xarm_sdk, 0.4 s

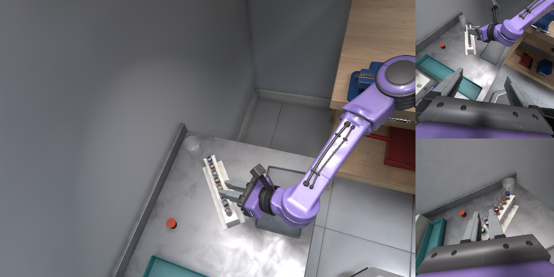R 633 -169 136, 90 -10 -43, -18 -97 -14, 20. L 435 71 261, 30 -68 -67, -92 -38 -2, 94. Camera 440 69 884, 34 -42 -84, -92 -34 -20
right.set_servo_cartesian([632.9, -168.5, 135.8, -162.0, -63.5, -26.6])
right.set_gripper_position(181)
left.set_servo_cartesian([435.2, 71.5, 261.1, -178.0, -47.6, -69.0])
left.set_gripper_position(850)

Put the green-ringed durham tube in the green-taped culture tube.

right.set_servo_cartesian([574.3, -172.0, 118.8, -162.3, -25.6, -43.7])
left.set_servo_cartesian([435.0, 71.4, 261.3, -178.0, -47.6, -69.0])
